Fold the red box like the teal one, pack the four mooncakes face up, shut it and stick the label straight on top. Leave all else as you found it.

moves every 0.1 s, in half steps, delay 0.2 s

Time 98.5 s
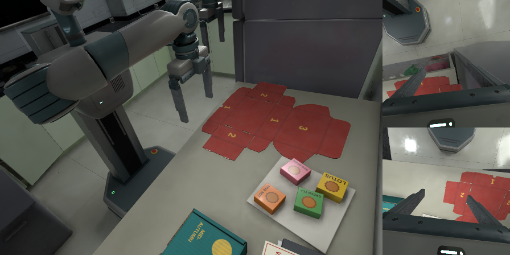C540 R489597388500600500557500582128e419541340 L511596508500600500557500582128e487554585

R498498499 L498498499
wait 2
R496500500 L496498500
Re503498499 L496498500e502494501
Le501494503
Re504492497 Le502490501
Re505494498 Le501490503
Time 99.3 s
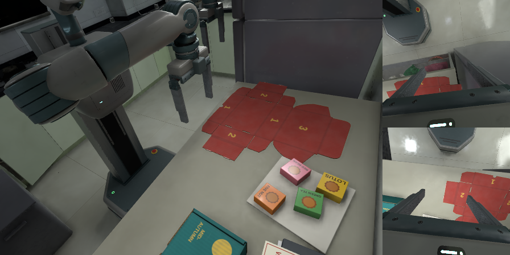C540 R489597388500600500558500582128e419541340 L511596508500600500557500582128e487554585

Re505492498 Le501488503
Re505490498 Le501486503
Re504488495 Le501484503
Re504488495 Le501482503
Re504486495 Le500480504
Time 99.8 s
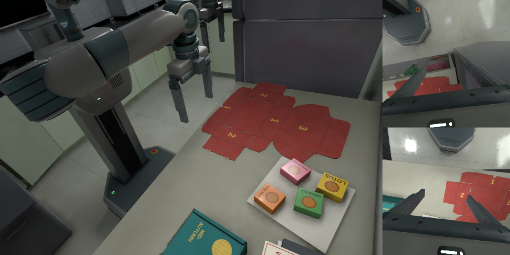C540 R489597388500600500558500582128e419539340 L511596508500600500557500582128e487552586

Re506486496 Le500478504
Re506484496 Le500476504
R498500499e506482496 L498500499e500474504
Re506480496 Le500472504
Re506480496 Le500470504
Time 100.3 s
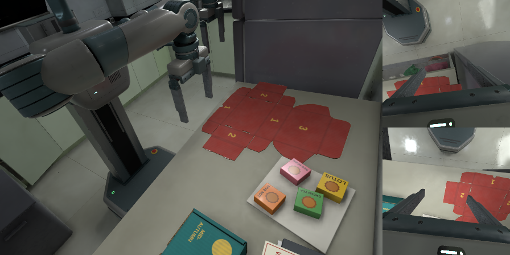C540 R489597388500600500557500582128e420535338 L511596508500600500557500582128e486548587

Re506480496 Le498468504
Re504480495 Le498468504
Re506480496 Le498468504
Re506480496 Le499464502
Re506480496 Le499462502
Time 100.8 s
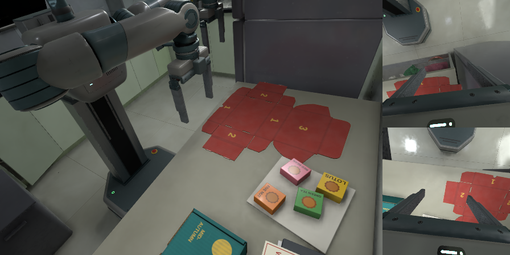C540 R489597388500600500558500582128e421531337 L512597508500600500557500582128e486542588

Re505480498 Le501460503
Re505480498 Le499460502
Re505480498 L496498500e500462500
Re505480498 Le500460500
Re505480498 Le503454499
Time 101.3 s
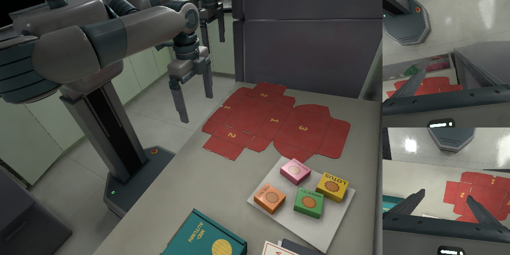C540 R489597388500600500557500582128e421526336 L512597508500600500557500582128e486535588

Re506478501 Le503448499
Re506476501 Le504446497
Re506476501 Le504444495
Re505476503 Le504442495
Re505480503 Le507444494
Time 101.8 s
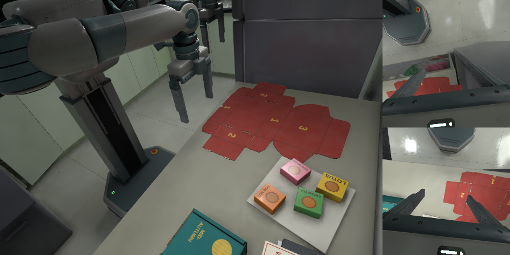C540 R489597388500600500558500582128e422521336 L511597508500600500557500582128e486526589

Re505480503 Le508446493
Re505480503 Le509446491
Re505480504 Le511446492
Re505480504 Le511446490
Re505482504 Le512446488
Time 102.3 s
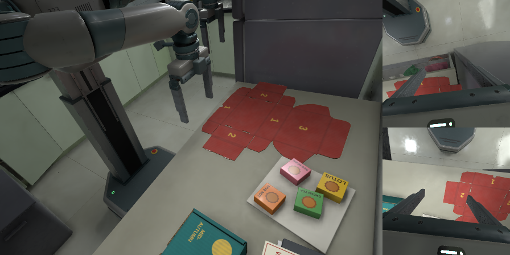C540 R489597388500600500558500582128e423517336 L512597508500600500557500582128e486516588

Re505482504 Le512448488
Re505484504 Le512450488
Re504484506 Le513452486
Re504484506 L496496500e515454487
Re504482506 Le517448483
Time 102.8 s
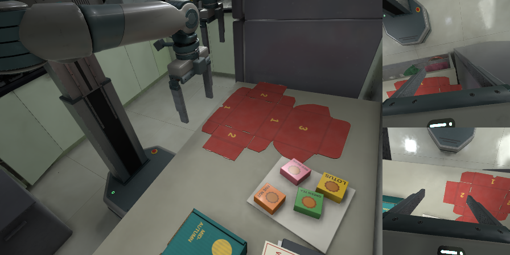C540 R489597388500600500558500582128e423512336 L512597508500600500557500582128e488506586

Re504482506 Le517448482
Re504484506 Le518450480
R496496498e503484508 L498496499e517454482
Re503482508 Le521450479
Re503484508 Le521454479
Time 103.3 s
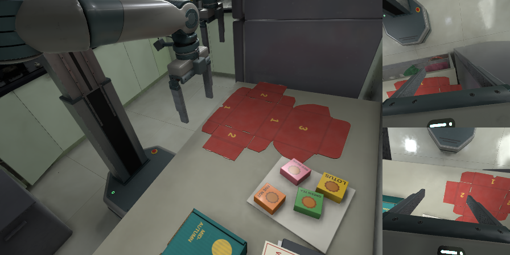C540 R489597388500600500558500582128e424509337 L511597508500600500557500582128e491496583

Re503486508 Le518458480
Re503490508 Le515468483
Le513474486
hold
Re502494505 Le510480487
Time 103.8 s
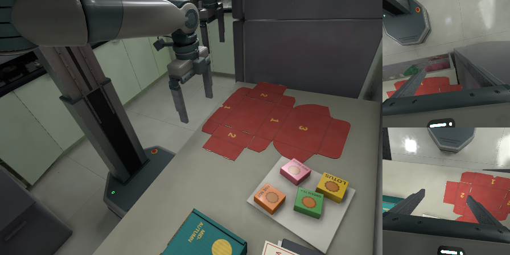C540 R489597388500600500558500582128e424505338 L511597508500600500557500582128e494488580

L497494501
Re502494505 Le510484489
hold
L496496498
hold
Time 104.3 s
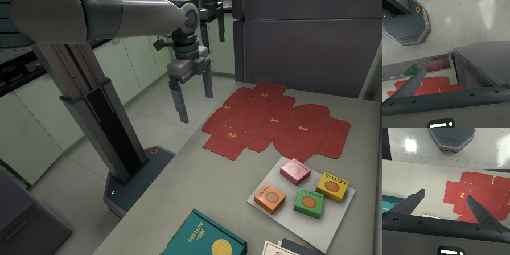C540 R489597388500600500557500582128e424504339 L511596508500600500557500582128e495484579

hold
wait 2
R496496503
R497498507504502500500
R494500517509506500500
R494504528515510500500
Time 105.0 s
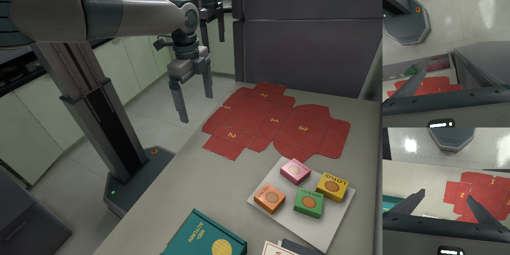C540 R489597388500600500558500582128e424503339 L511596508500600500557500582128e496484578

R492504540520514500500e499518502
R492504554526518501500e497520501
R493502567532524502500e496524500
R494500579538530504500e490528498
R496494589544534505500e488534497
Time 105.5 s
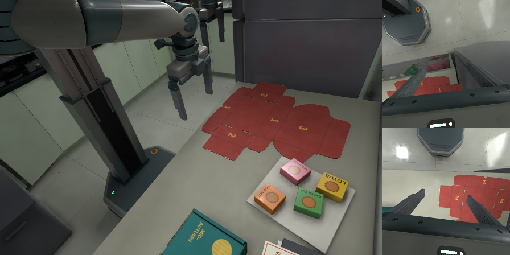C540 R488598395500599512564491576128e423506338 L511596508500600500557500582128e496484578

R502488596550540506500e485538495
R506480600556544508500e480546495
R514468602561550511500e477546493
R521456601566556515500e476552495
R531444594568562519500e473556496 L497498501
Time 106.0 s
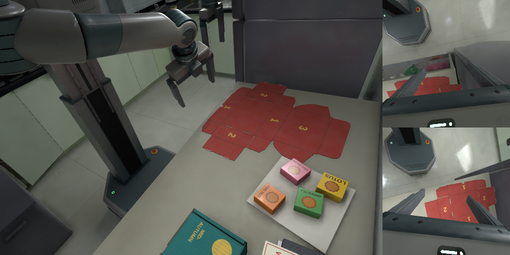C540 R489597414503590543582473550128e420512337 L511596508500600500557500582128e496484579

R542434586571566522500e469560496
R553424571574570526500e466562497
R561418555577572529500e463564498
R569414537580572531500e462566500
R574414517583572534500e461568504
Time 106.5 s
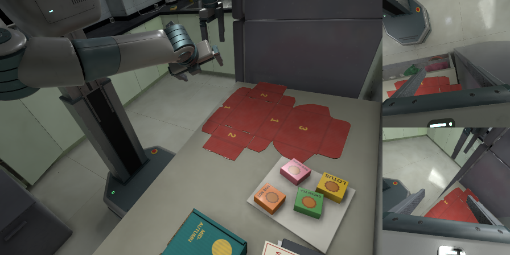C540 R497585432519562576597475496128e415522336 L511596508500600500557500582128e496484579

R580420493583574539500e459570507
R582428470584574542500e458572509
R582442448584574546500e456574513
R581462425585574549500e454574514
R579484402587576554500e452574517
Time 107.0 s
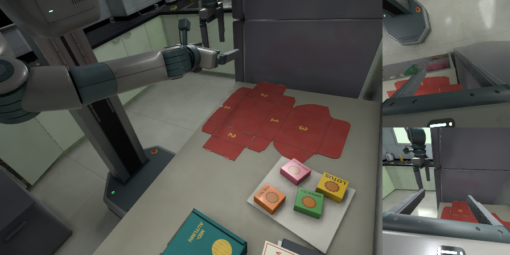C540 R513569433551524583581519445128e407534336 L511596508500600500557500582128e496484579

R575508383589580559500
R570530369593582566500
R558548366595584571500
R544562373595582571500
R526574384593578570500
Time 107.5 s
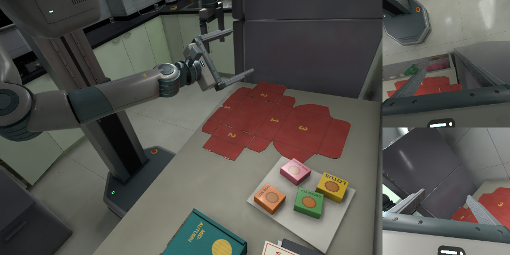C540 R528567415581508558534574442128e397548339 L511596508500600500557500582128e495484579

R506588397589576568500e479558545
R488596408588574567500e482554547
R472600418587574565500e484550548
R460594424586574562500e493540543
R455582426581578558500e502530538
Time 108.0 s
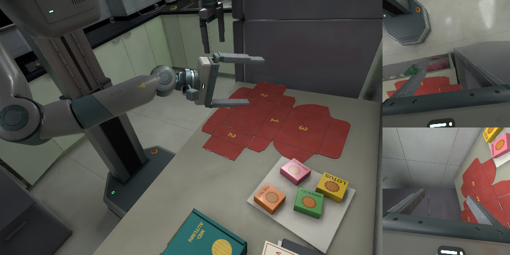C540 R534583391594528519471596501128e392559345 L511596508500600500557500582128e495484579

R452568423577580553500e509520533
R451554422569584546500e515514529
R447544424563584540500e518508528
R440536430558586536500e519506525
R435530436553584533500e519504525
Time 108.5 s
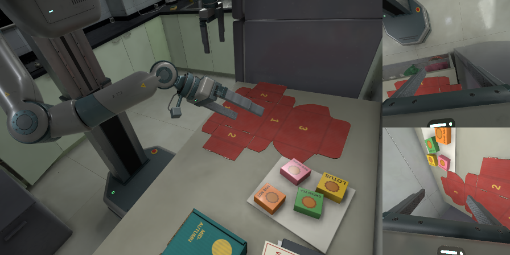C540 R525601374578563495462554575128e391566353 L511596508500600500557500582128e496484579

R431528445549584532500e520504523
R425524452546582530500e520504523
R423522462541582530500e521502521
R420518469537580529500e519502520
R421514476534576527500e519502520
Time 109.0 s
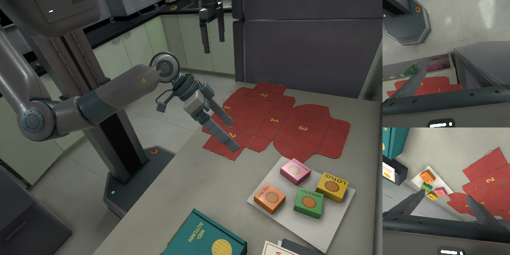C540 R512607362554583483506517598128e393567357 L511596508500600500557500582128e496484579

R423508480530572525500e518500519
R430504485525568523500e519498516
R437498484521564521500e520494514
R447494486518560517500e522492510
R458490487517556515500e524490509
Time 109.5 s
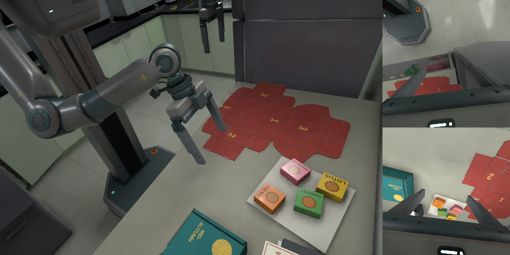C540 R497610357528594482554500584128e396568361 L511596508500600500557500582128e496484579

R467488487514550513500e525488507
R475486488512546512500e526488506
R482484487509540509500e524486505
R487484490508534506500e522486504
R489484490506530505500e519486502
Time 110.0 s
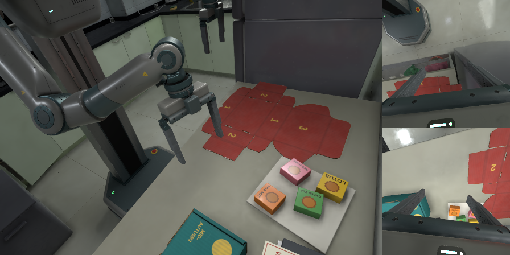C540 R490608355512598485581499558128e399567362 L511596508500600500557500582128e496484579

R493486492505524504500e517488501
R492490494503520504500e515490500
R495492496502514501500
hold
R496496498
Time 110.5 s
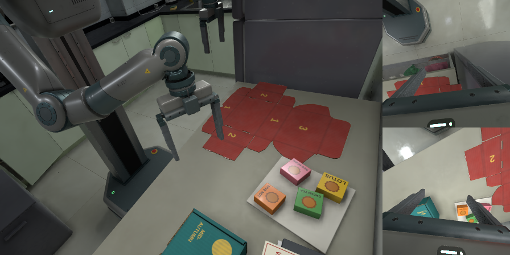C540 R488606353506599487591500542128e402565362 L511596508500600500557500582128e496484579

hold
R496498498500500500500
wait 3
R497498501
hold
R495496502
hold
hold
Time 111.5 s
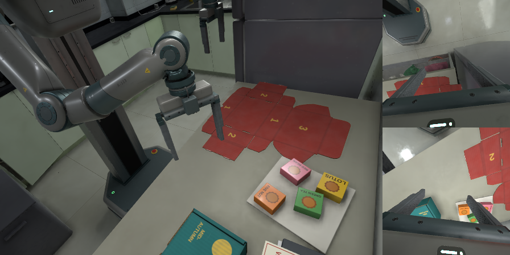C540 R488606353506599487592500540128e403564362 L511596508500600500557500582128e496484579

hold
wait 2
Le500512500
Le497520505
Re504498500 Le491526509
Re504494500 Le492524507
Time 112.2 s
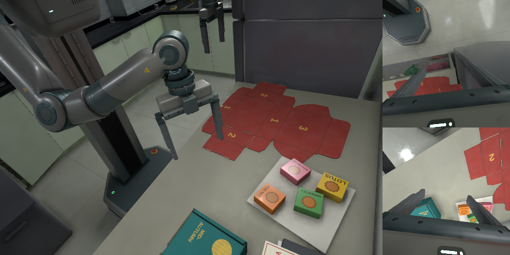C540 R488605353506599487592500540128e403565362 L511596508500600500557500582128e495484579

Le493522506
Re504498500 Le495522506
hold
Re504494500 Le496520505
hold
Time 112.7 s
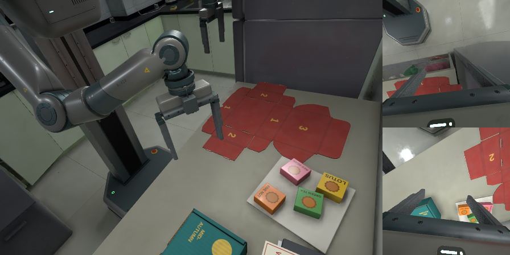C540 R488605353506599487592500540128e403565362 L511596508500600500557500582128e493489581

Le493520506
hold
Re504500500 Le494520504
hold
Le495518502
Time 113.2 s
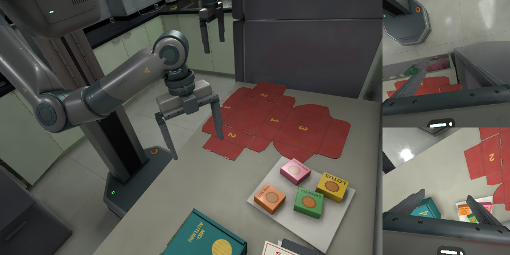C540 R488605353506599487592500540128e403565362 L511596508500600500557500582128e492493582

hold
Le494516504
hold
Le495518502
hold
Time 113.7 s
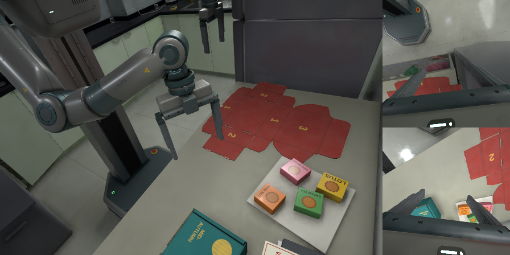C540 R488605353506599487592500540128e403565362 L511596508500600500557500582128e491495583

Le495520502
hold
Le495520502
hold
Le495520502
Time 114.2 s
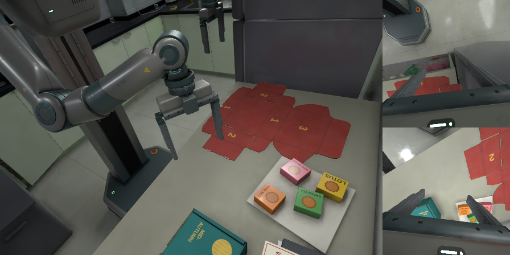C540 R488605353506599487592500540128e402564362 L511596508500600500557500582128e489498584

Le496520500
Le492526503
hold
Le493524501
hold
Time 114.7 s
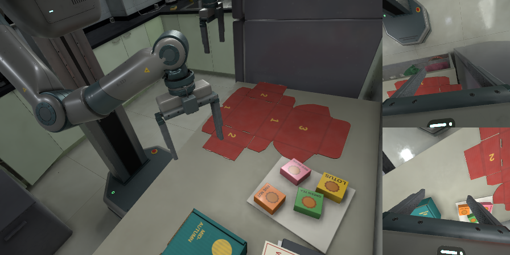C540 R488605353506599487592500540128e403564362 L511596508500600500557500582128e488502585

Le489530504
hold
Le488536501
Le488536501
Le487540500
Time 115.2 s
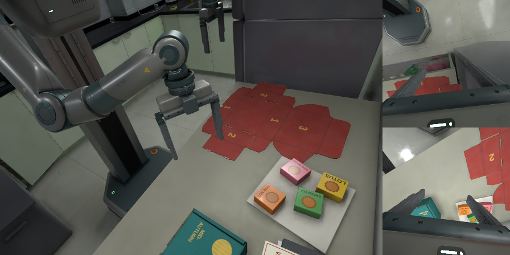C540 R488605353506599487592500540128e402564362 L511596508500600500557500582128e486506586

Le487540499
Le486544498
Le485544500
hold
hold
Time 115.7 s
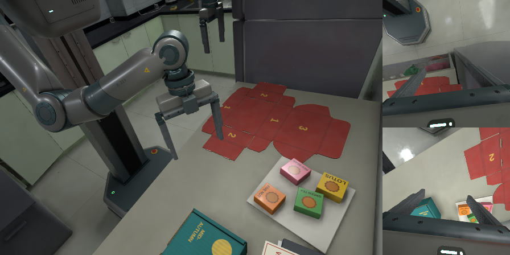C540 R488605353506599487592500540128e403564362 L511596508500600500557500582128e484512587

hold
hold
hold
B503498506
B508495518
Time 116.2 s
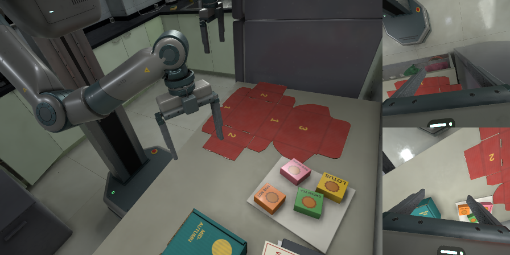C540 R488605353506599487592500540128e403564362 L511596508500600500557500582128e482516587

B515491533
B521487547
B527484559
B532482569
B535481574
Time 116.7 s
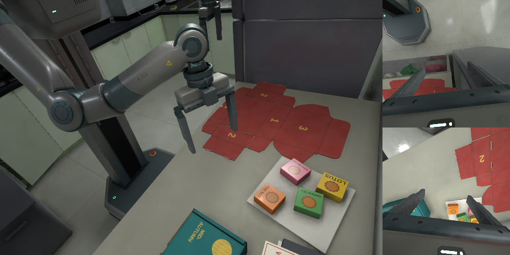C540 R502605360507599488587500549128e414564360 L510596516500600500548500587128e475516590

B535480577
B534481576
B532482572
B529484564
B524486554
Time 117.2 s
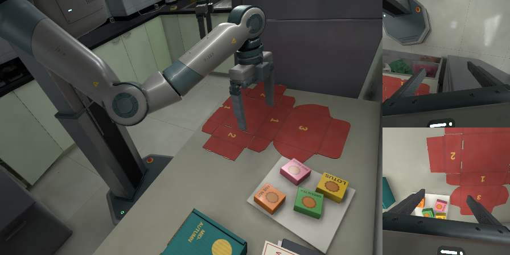C540 R533605379509599490573500568128e450564359 L504596532500600500526500596128e449516597

B518489541
B511493526
B505497511
hold
hold
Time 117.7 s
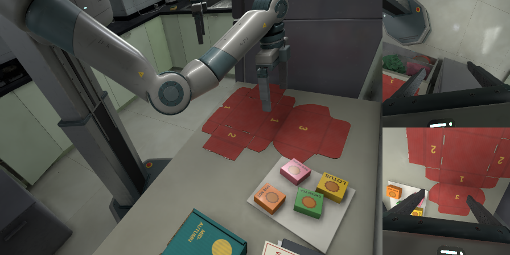C540 R553605398511599492560500580128e474564364 L496596544500600500509500600128e431515598

hold
hold
R501502498500500500472 L500500491500500500460
R505508498 L499506455498500499460
R509516500 L499512413499500497460
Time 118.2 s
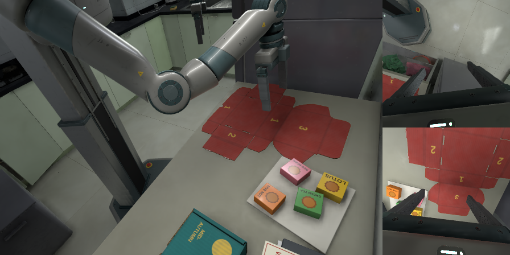C540 R553605399511599492560500580128e474564364 L496596544500600500509500600127e431515598

R513524500 L501518379497502496460
R516528499 L504520363497502496467
R518530500 L506522359497502496500
R518528500 L504522359
R517528501 L503522360498500495500
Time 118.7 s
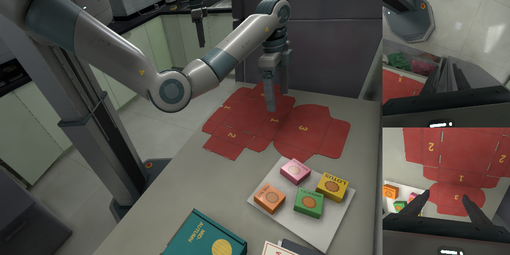C540 R555610399511599491560500580100e475564365 L497600526501600498510502600040e437531591

R515528500 L507522362e571590405
R515528500 L517524364498502495500e577570406
R516528499 L530526366497502496500e580562400
R516528499 L544528373497502496500
R516530499 L559530379495500496500
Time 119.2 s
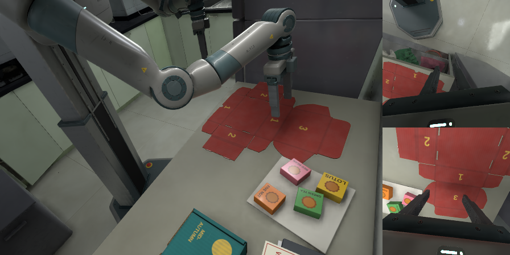C540 R559616399511599491560500580100e476563367 L499605498504600497510502599040e450553572

R513530500 L573530391
R515530500 L586530401495502496500
R513530500 L600530414
R513530500 L612530426496502494500
R512530499 L618530436
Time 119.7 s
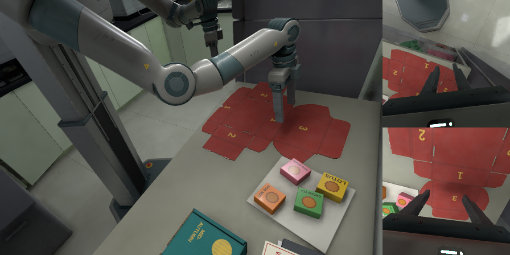C540 R562622399511599491560500580100e477562369 L510611477505600495511504599040e464563551

R512530499 L621530444496500494500
R512530499 L624528448
R509532500 L625528450496502494500
R507532499 L625528450
R507532499 L626530453496502494500
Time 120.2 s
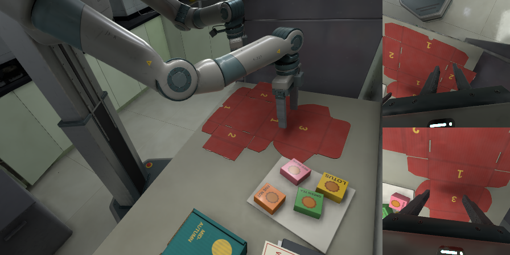C540 R566629399511599491560500580100e479561372 L537618462508599493512506599040e477564534

R505532498 L626530453
R505532498 L626530453497500492500
R505532498 L624530452
R507530499 L617528453497500492500
R504520500 L584518466
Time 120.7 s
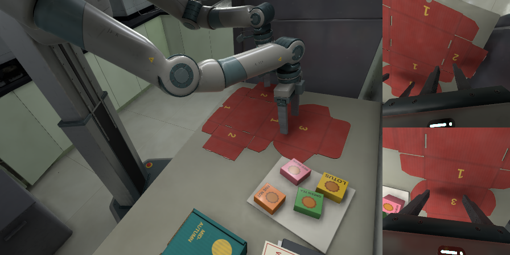C540 R567636399511599491560500580100e480560375 L560624453509599491513508599040e489559516

L545508484
hold
L501498503
R496498500
hold
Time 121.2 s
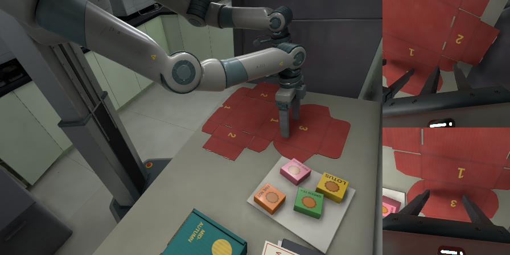C540 R569640399511599492560500580100e481559377 L576628447512599490513509599040e497553501

R496508498
R496522500
R495532502
R493528501
R495516506502498501500
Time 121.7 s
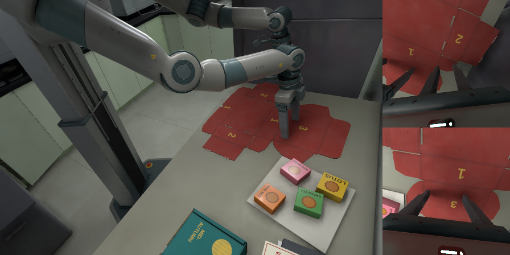C540 R569641399511599492560500580100e481559377 L576628447513599490513509599040e497553502

R491512514502494501500
R488512521502484501500
R483512523500474500500
R475512519500464500500
R469512514500458500500
